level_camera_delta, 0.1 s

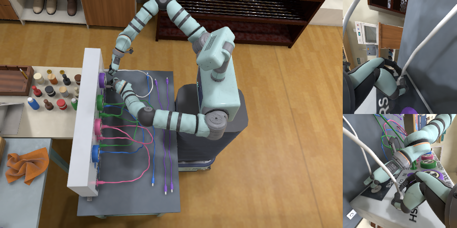R -201 1217 822, -56 83 -3, 5 0 -100, 0, tips 17 29 90, 16 46 91, 6 37 55. L -202 1332 792, -58 82 -2, 4 0 -100, 0, tips 17 -29 89, 19 -46 91, 5 -37 56. Base. Camera 1382, 11 90 43, 99 -12 0

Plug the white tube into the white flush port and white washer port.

R487502500500500501500t499509496i502491495m500500498 L488502497500500500501t499492496i498509495m500500498 B500500500
